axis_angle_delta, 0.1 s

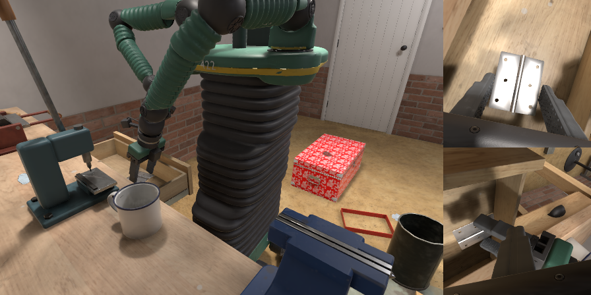R 337 -134 895, 51 58 -64, -31 81 49, 0. L 414 -136 817, 3 -39 -92, -100 -9 0, 61. Base. Camera 818 501 1253, -72 -54 -44, -59 80 -2

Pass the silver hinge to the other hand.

right position: -2.9 -1.5 -1.6; rotation: -0.16 -0.95 -0.26 4.3
left position: 0.7 0.0 -4.1; rotation: -0.08 -0.36 0.93 0.5; gripper: 5.9
base: 0.0 0.0 0.0
